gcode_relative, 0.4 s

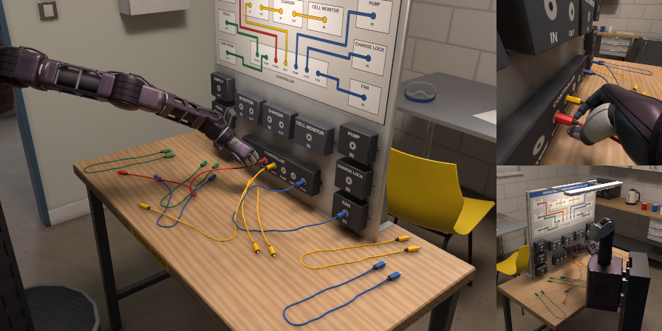R 380 -749 903, 51 -32 -80, -53 -85 0, 5, tips 12 27 104, 13 52 105, 6 36 60, -8 34 52, -18 33 47. Base. Camera -876 -1245 1568, 83 34 -45, 38 -92 0

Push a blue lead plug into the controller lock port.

G91 G1 X-42.0 Y23.2 Z11.5 A6.7 B-4.5 C-0.4 S15.9
M100 (thumb) -0.1 -1.1 0.0
M100 (index) 0.1 1.2 -0.1
M100 (ring) 0.0 -0.1 1.5
M100 (little) -0.2 -0.1 1.0
M100 (base) 0.1 -0.1 0.0
